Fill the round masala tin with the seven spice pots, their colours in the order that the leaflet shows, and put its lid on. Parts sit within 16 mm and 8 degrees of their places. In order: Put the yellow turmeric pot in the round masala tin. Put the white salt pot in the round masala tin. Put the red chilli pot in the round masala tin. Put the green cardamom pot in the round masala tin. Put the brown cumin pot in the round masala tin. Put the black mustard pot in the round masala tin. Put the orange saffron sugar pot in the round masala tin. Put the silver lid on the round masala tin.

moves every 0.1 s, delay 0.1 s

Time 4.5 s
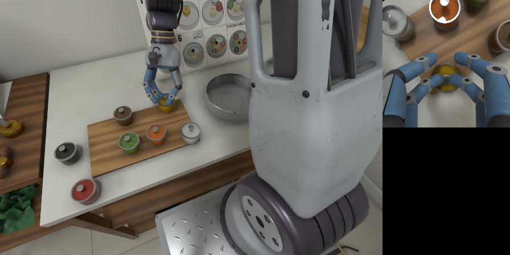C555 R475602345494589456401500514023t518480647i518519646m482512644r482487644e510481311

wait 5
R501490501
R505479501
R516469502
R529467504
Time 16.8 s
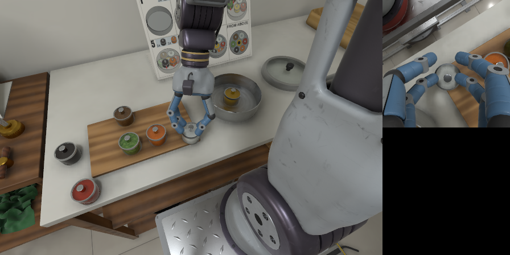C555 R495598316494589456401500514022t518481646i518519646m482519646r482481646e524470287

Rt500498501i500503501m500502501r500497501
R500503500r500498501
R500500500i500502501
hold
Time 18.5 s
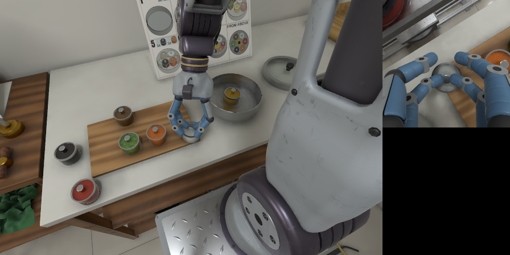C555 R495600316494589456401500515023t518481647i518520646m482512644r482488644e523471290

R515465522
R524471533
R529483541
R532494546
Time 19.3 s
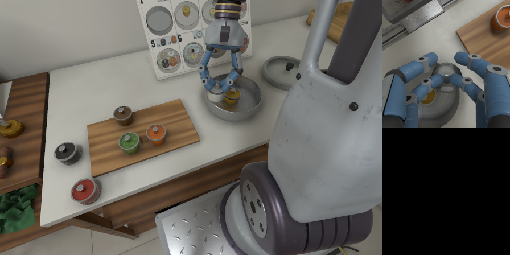C555 R515586345493589456401500515023t518481647i518520646m482512644r482488644e529472296

R532501547
R530503544
R527506539
R520510527
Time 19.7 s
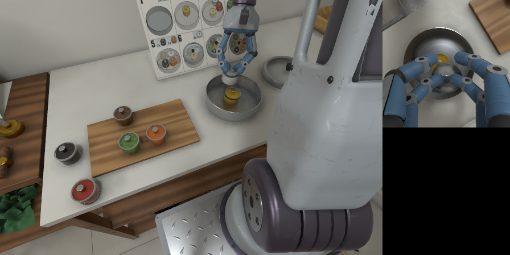C555 R528587363493589456401500515023t518481647i518520646m482512644r482488644e533478310

R511511516
R504507506
hold
hold
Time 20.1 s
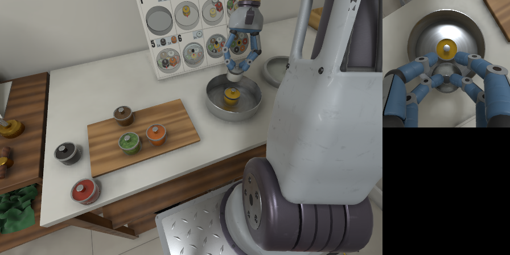C555 R532591369493589456401500515023t518481647i518520646m482512644r482488644e535482318

R500500500
hold
R500501500
R500503499
R499509498
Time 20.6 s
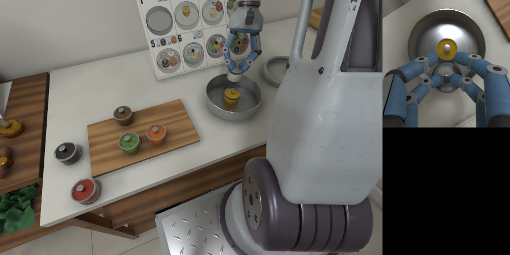C555 R532591369493590456401500515023t518481647i518520646m482512644r482488644e535482318

R499517499
R500523500
R500526500
R500523499
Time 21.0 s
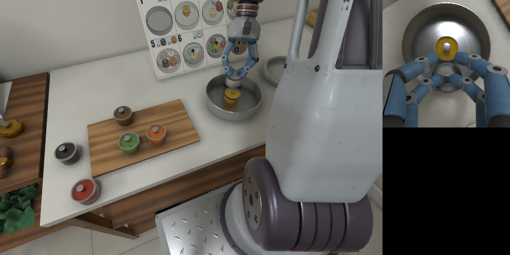C555 R532598368494589456401500515023t518481647i518520646m482512644r482488644e535483321

R500517500
R500510500
hold
hold
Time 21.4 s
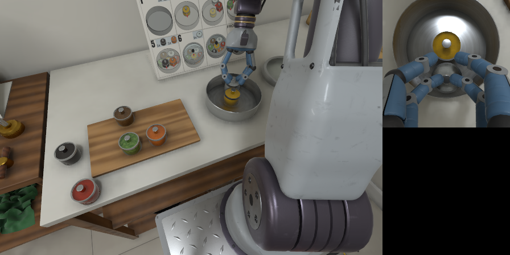C555 R532604368493589456401500515023t518481647i518520646m482512644r482488644e535486325

hold
Rm500488495r500513495
Rm500496498r500505498
Rm500501500r500499500
Rt500499500i500501500
Rt500498500i500502500
Rt500498500m500501500r500499500
Ri500502500
Rt500499500i500501500m500501500r500499500
Ri500499500
Ri500499500
R500498500m500504501r500496501
R500492500m500505502r500495502
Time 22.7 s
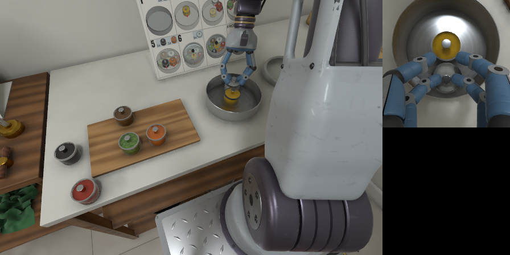C555 R532604368494590456401500515027t518478647i518521646m482515644r482485645e535486325

R499485499m500505502r500495502
R494478494i500501500m500504501r500496501
R487474487
R475479476
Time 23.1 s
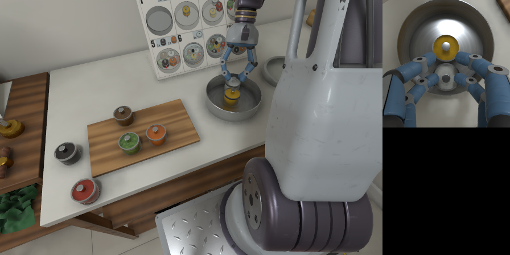C555 R531599368494590456401500515027t518478647i518521646m482520646r482480646e535484321

R464487467
R458495461
R457498459
R456500459
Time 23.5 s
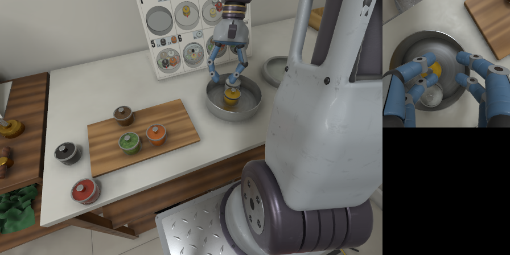C555 R519593356494590456401500514028t518478647i518522647m482521646r482479646e530477310

R456499459
R456500459
R456500459
R456500459
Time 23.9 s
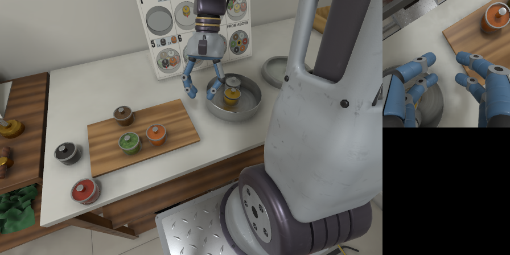C555 R501593339494590456401501514028t518478647i518522647m482522646r482479646e524473299

R456500459
R456500459
R456500459
R456499459500501501500
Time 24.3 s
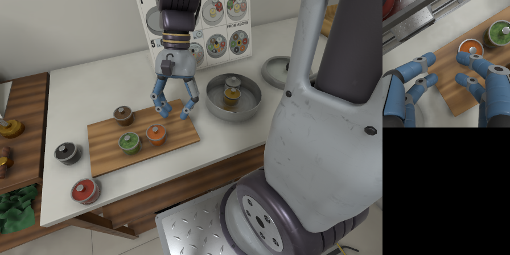C555 R484593322495590456401501514028t518478647i518522647m482522646r482478646e520471290

R456500459
R456500460
R456500460
R455500460
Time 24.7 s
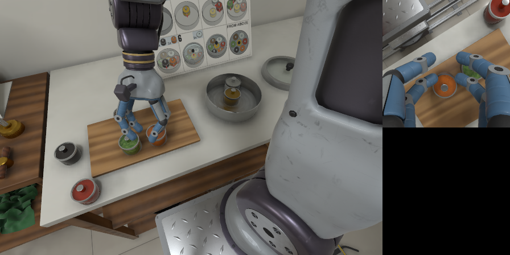C555 R466593306494590456401501515028t518478647i518522647m482522646r482478646e516470284

R455500459
R455500459
R456500460
R458504463
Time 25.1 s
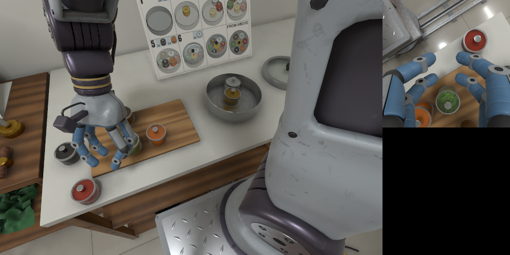C555 R449593289494590456401501514028t518478647i518522647m482522646r482478646e510471280

R462507467
R473512476
R484513487
R493510495
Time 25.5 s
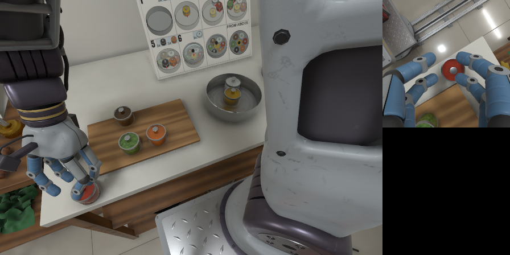C555 R434595276495590456401501514028t518478647i518522647m482522646r482478646e501473278

hold
R499501500500500501500
hold
hold
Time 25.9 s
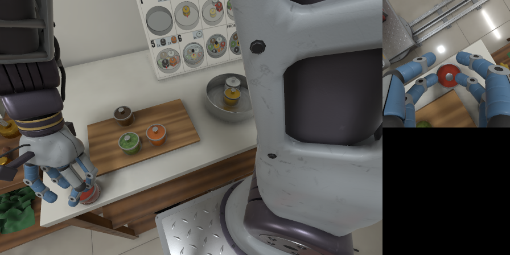C555 R433598274494590456401500515028t518478647i518522647m482522646r482478646e498474278

R498507502t500501500
R497515503t500507498i500491497m500492498r500509497
R497518502t500502500i500499500m500499500r500501500
R499514501t500504499i500495499m500495499r500505499
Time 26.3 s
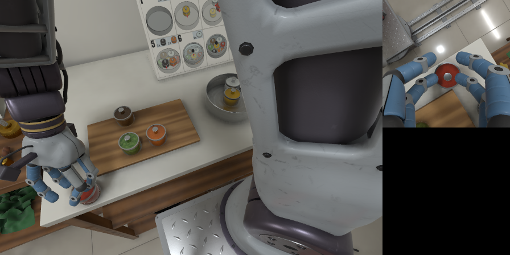C555 R432601275493590456401500515025t518480646i518521646m482520646r482480646e496475279

R499508500t500498501i500502502m500502502r500497502
Ri500501501m500501501r500498501
Rm500502501
hold
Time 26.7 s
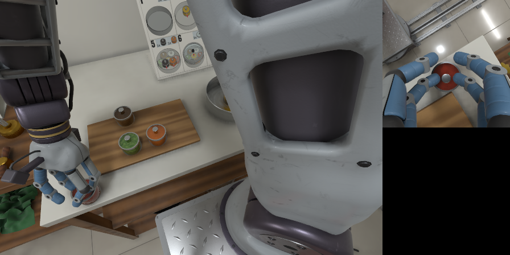C555 R431605275493590456401500515022t518481647i518519647m482519647r482481647e493477280

hold
Rm500484495r500516495
Rm500482493r500518493
Rm500483493r500517493
Rm500483492r500517492
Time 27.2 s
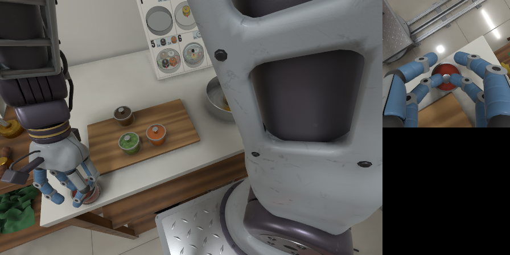C555 R431605275493590456401500515023t518480647i518519647m482512645r482487645e493477280

Rm500483492
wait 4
R500490501
R501479501
R505465504
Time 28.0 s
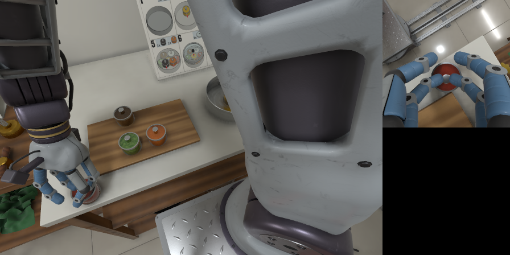C555 R431604275493590456401500515023t518480647i518519647m482512644r482488644e494476280

R512458509
R524460518
R534471526
R542485532
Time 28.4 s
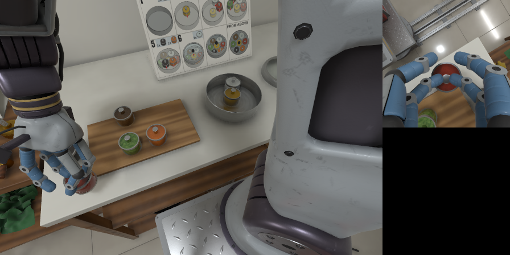C555 R436589279493590456401499515023t518480647i518519647m482512644r482488644e507471277

R545494534
R547499535
R547500534
R547501535
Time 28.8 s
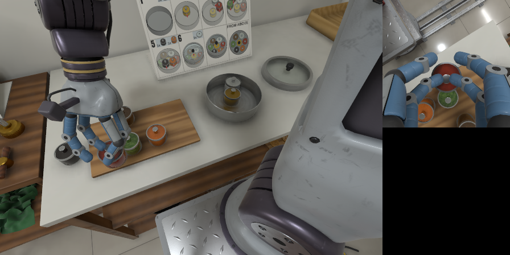C555 R453584292493589456401499515023t518480647i518519647m482512644r482488644e518469276

R547501535
R547501535
R546500534
R546501535
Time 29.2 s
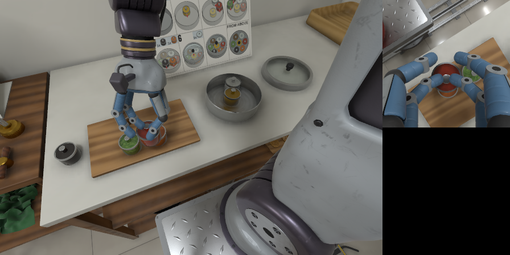C555 R472584306492589456401499515023t518480647i518519647m482512644r482488644e523468277

R546501535
R547501535
R547500535
R546501536
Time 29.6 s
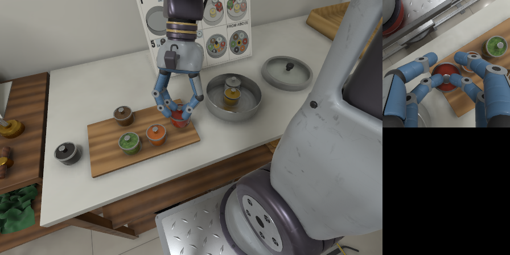C555 R491584320492589456401499515023t518480647i518519647m482512644r482488644e526469281

R546501536
R546501535500499499500
R547501535
R547501536
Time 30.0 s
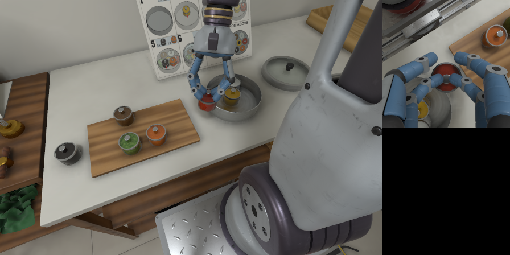C555 R509584334492589456401499515023t518480647i518519647m482512644r482488644e529470288

R547501536
R546501536
R545502535
R543506533
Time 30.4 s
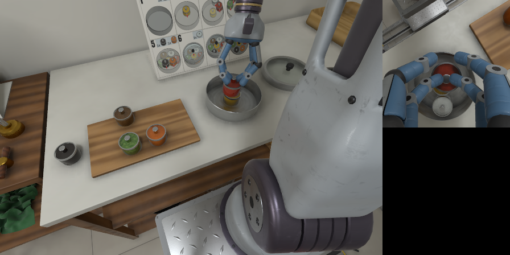C555 R528584348492589456401499515023t518480647i518519647m482512644r482488644e534473299

R537511529
R526515520
R513515511
R505510504
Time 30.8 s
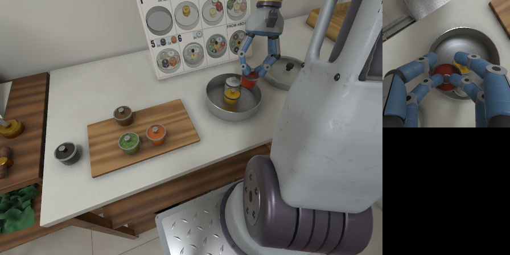C555 R542588359492589456401499515023t518480647i518519647m482512644r482488644e539477310

hold
R500500500500500499500
hold
R500500500
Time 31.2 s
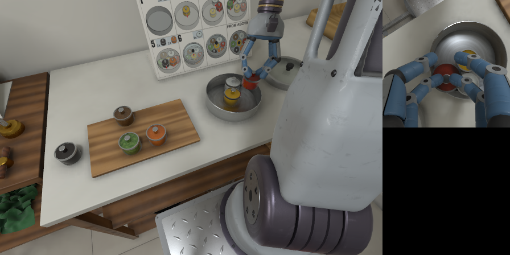C555 R544591360493590456401500515023t518480647i518519647m482512644r482488644e540478312

R500501499
R500504499
R500509499
R500517499
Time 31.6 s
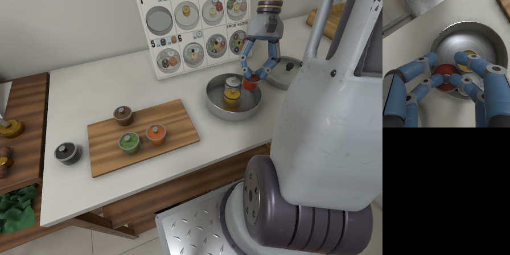C555 R544591360494590456401500515023t518480647i518519647m482512644r482488644e540479312

R500522499
R500525500
R500522500
R500517500
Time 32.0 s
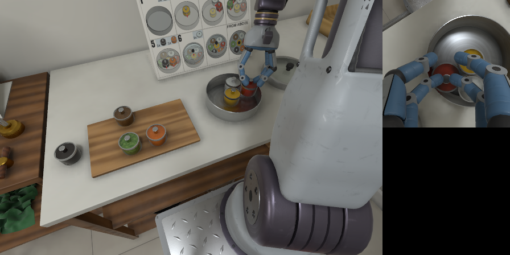C555 R544599360494589456401500515023t518480647i518519647m482512644r482488644e540481316

R500510500
hold
hold
hold
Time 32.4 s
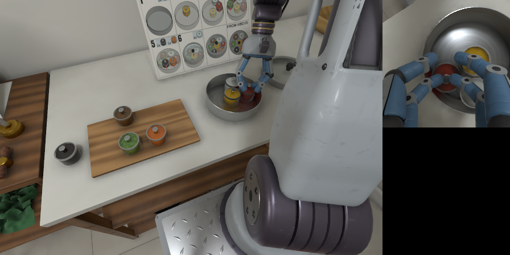C555 R544604360494589456401500515023t518480647i518519647m482512644r482488644e540483319

Rm500487495r500513495
Rm500496498r500504498
Rm500501500r500499500
Rt500499500i500501500
Rt500498500i500502500
Rt500498500m500501500r500499500
Rt500498500i500502500r500498500
Rt500499500m500502500
Rm500501500r500499500
Rm500503501r500497501
R500498500m500505501r500496501
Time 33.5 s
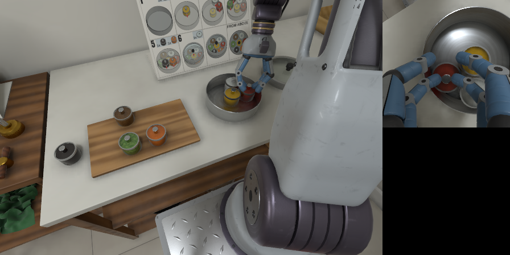C555 R544604360494590456401500515028t518478647i518522647m482515645r482484645e540483319

R500493500m500505501r500495501
R499486499m500504501
R494479497m500503501
R487475493r500499501
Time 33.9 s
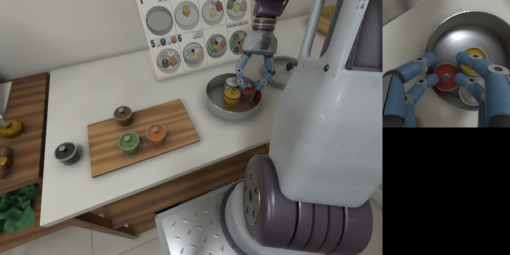C555 R543600359494590456401500515028t518478647i518522647m482520646r482479646e540482318

R475479485r500499501
R463486478
R454493474
R452497472
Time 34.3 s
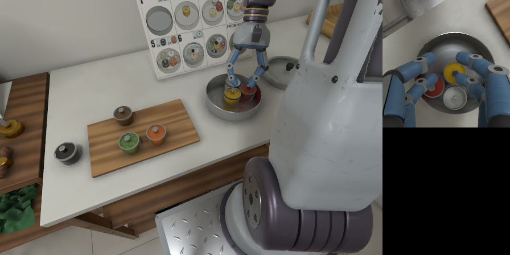C555 R532593353494590456401500515028t518478647i518522647m482521646r482478647e536477309

R452499471
R452500471
R451500472
R451500472
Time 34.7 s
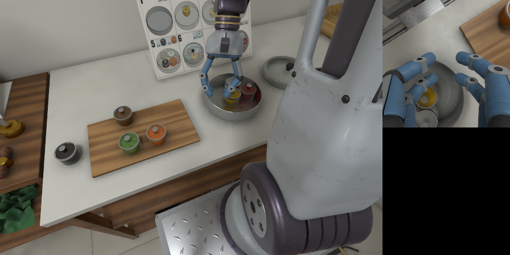C555 R513593341494590456401501514028t518478647i518522647m482521646r482478647e529473300

R451500472
R451500472
R451500472
R452500472
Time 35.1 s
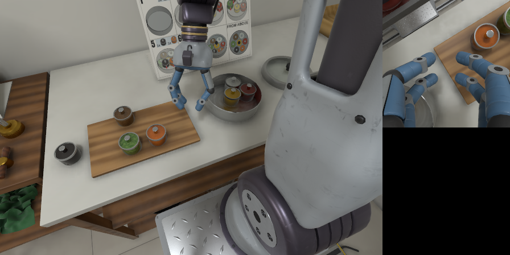C555 R493593330495590456401501514028t518478647i518522647m482521646r482478647e523472294

R452501472
R451500472
R451500472
R451500473
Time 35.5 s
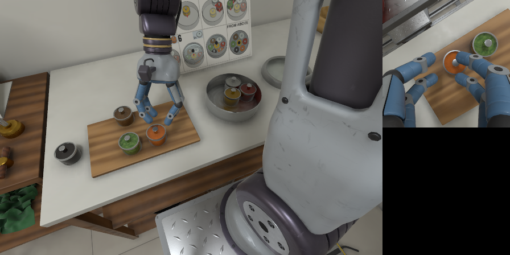C555 R474593318495590456401501514028t518478647i518522647m482521646r482478647e517472290

R454502475500501501500
R459504478
R470507484
R482509490
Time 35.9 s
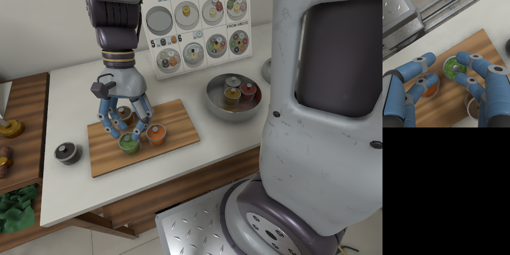C555 R456594309494590456401501515028t518478647i518522647m482521646r482478647e510472288

R492507496
R497503499500500501500
hold
hold
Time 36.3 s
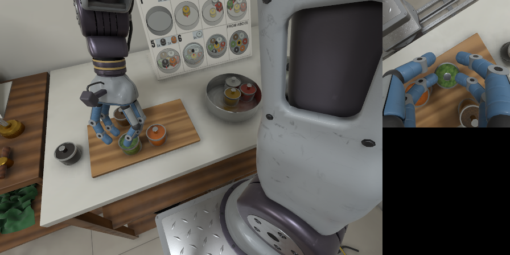C555 R453596307494590456401500514028t518478647i518522647m482521646r482478647e507473289

R499507501t500501500i500499500m500499500r500501500
R499513501t500507498i500490497m500491497r500510497
R499516501t500502500i500498500m500499500r500502500
R500512500t500504499i500494499m500494499r500506499
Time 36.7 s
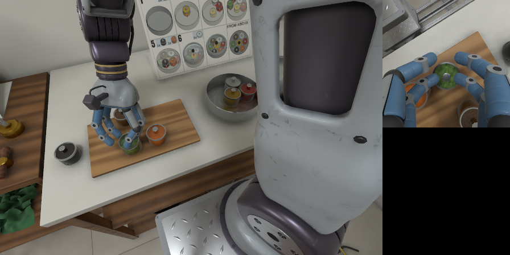C555 R453599307494590456401500515020t518481646i518517645m482517645r482483646e506474290

R500507500t500499500i500503501m500503501r500497501
Rt500499501m500502501
Rt500498501
hold
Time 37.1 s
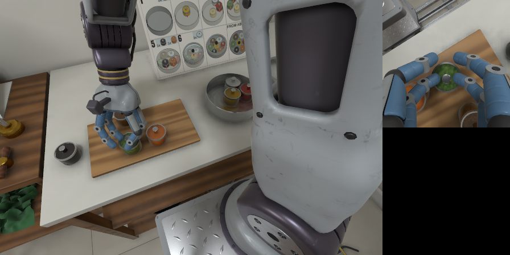C555 R453602307494590456401500515022t518481647i518519646m482519646r482481646e504475292

hold
Rm500484495r500515495
Rm500482493r500518493
Rm500483493r500517493
Rm500483492r500517492
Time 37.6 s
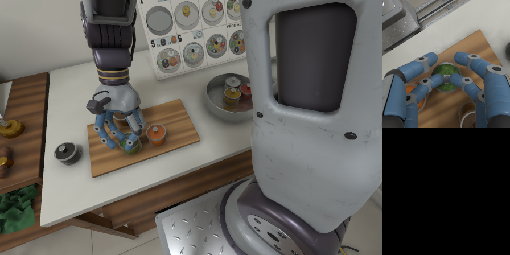C555 R453602307493590456401500515023t518480647i518519646m482512645r482487644e504475292

hold
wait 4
R500490500
R500479500
R501466502
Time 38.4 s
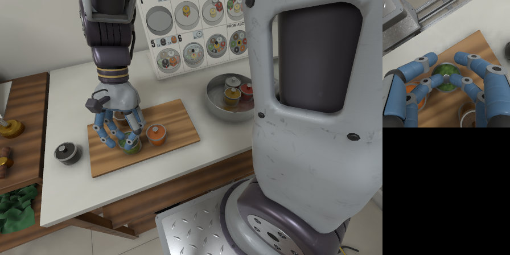C555 R453599307493590456401500515023t518480647i518519646m482512645r482487644e504475291

R505460504
R517466511
R529479519
R540492526
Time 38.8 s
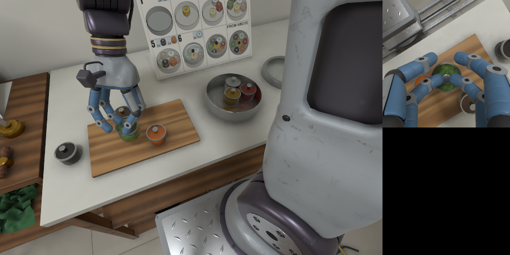C555 R457586310493590456401500515023t518480647i518519646m482512645r482487644e513471285

R545497530
R548500532
R548500532
R548500532
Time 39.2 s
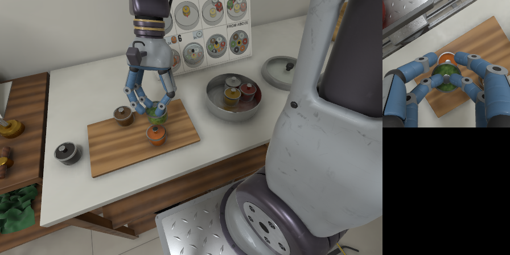C555 R475584322493589456401499515023t518480647i518519646m482512645r482487644e519470286

R548500532
R548500532
R548501532
R548501532
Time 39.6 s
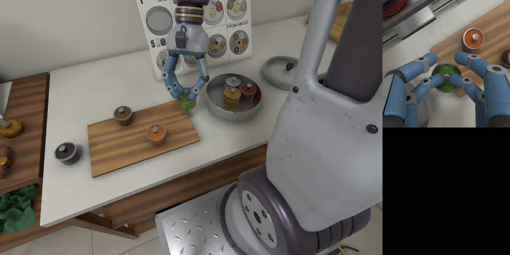C555 R494584335492589456401499515023t518480647i518519646m482512645r482487644e524471290

R547501532
R543504529
R536510524
R523514515
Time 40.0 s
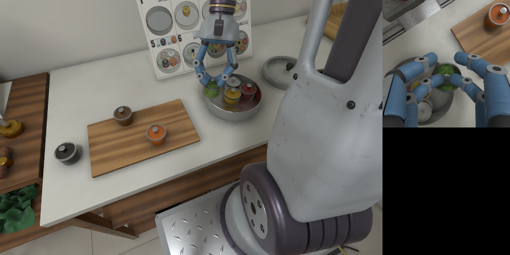C555 R513585346492589456401499515023t518480647i518519646m482512645r482487644e528473298

R511516508
R502511502
R500505501
hold
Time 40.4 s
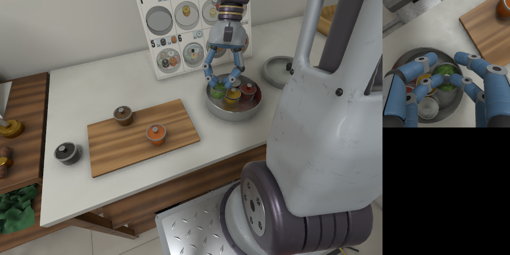C555 R517590349493590456401500515023t518480647i518519646m482512645r482487644e530475304

hold
R499502499
R499506498
R499513498
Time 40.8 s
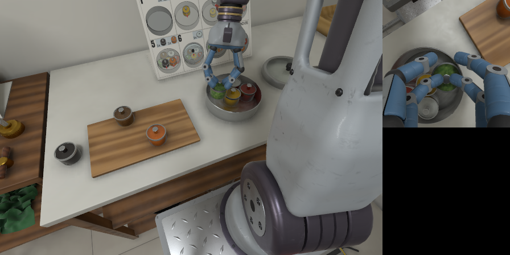C555 R517591349493590456401500515023t518480647i518519646m482512645r482487644e530475304

R500519499
R500524500
R500524500
R500520500
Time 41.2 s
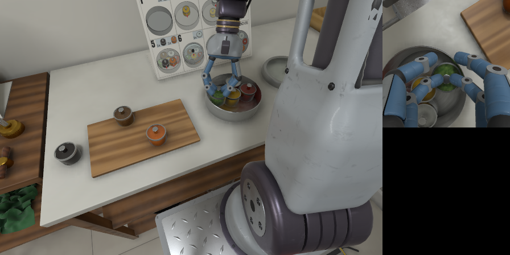C555 R517599349493590456401500515023t518480647i518519646m482512645r482487644e529477308

R500513500
R500507500
hold
hold
